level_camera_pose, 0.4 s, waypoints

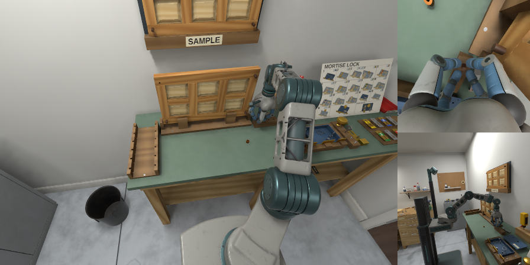R 326 651 677, 0 100 0, 24 0 97, 21, tips 0 -20 158, 20 0 158, 0 20 158, -20 0 157. Base. Head -9 49. Camera 656, 0 75 66, 100 0 0
R582663419500600500524500597021t500500500i500500500m500500500r500500500 B500500500 E500500

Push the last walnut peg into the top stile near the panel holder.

R582663419500600500524500597011t500506500i495500500m500495500r504500501
